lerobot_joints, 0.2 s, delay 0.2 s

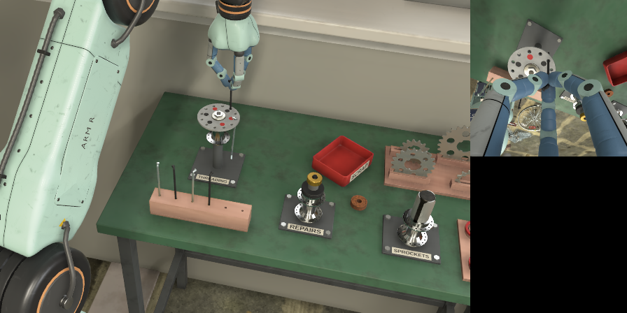R joints 36 30 75 6 68 75, 459 -328 213, 0 0 -100, -39 -92 0, 0, tips 0 -8 146, 6 3 146, -8 4 146. Torso joints 246. Camera -463 -165 872, 72 -14 -68, -15 -99 4
{"j1.pos": 35.6, "j2.pos": 29.9, "j3.pos": 75.3, "j4.pos": 5.7, "j5.pos": 67.5, "j6.pos": 75.2, "grip.pos": 0, "thumb_x.pos": 0.0, "thumb_y.pos": -8.1, "thumb_z.pos": 146.3, "index_x.pos": 6.3, "index_y.pos": 3.2, "index_z.pos": 146.4, "middle_x.pos": -8.1, "middle_y.pos": 4.3, "middle_z.pos": 146.0, "t1.pos": 246.2}

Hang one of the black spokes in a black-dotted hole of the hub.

{"j1.pos": 35.2, "j2.pos": 32.5, "j3.pos": 78.9, "j4.pos": 6.0, "j5.pos": 61.3, "j6.pos": 75.0, "grip.pos": 0, "thumb_x.pos": 0.0, "thumb_y.pos": -4.9, "thumb_z.pos": 144.9, "index_x.pos": 2.9, "index_y.pos": 0.6, "index_z.pos": 145.1, "middle_x.pos": -4.7, "middle_y.pos": 2.3, "middle_z.pos": 144.8, "t1.pos": 246.2}
